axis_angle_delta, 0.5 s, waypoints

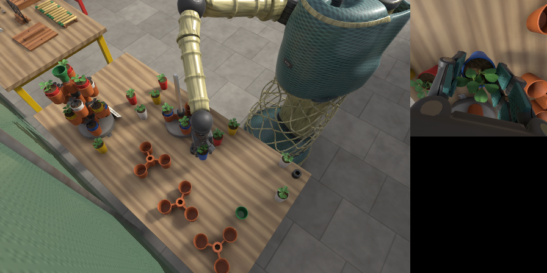R 737 150 137, 0 1 -100, 98 -20 0, 53. Base. Camera 958 610 1129, -23 -45 -86, -89 46 0

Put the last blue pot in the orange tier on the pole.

position: -9.6 -15.0 9.3; rotation: -0.06 0.00 -1.00 12.2; gripper: 5.1
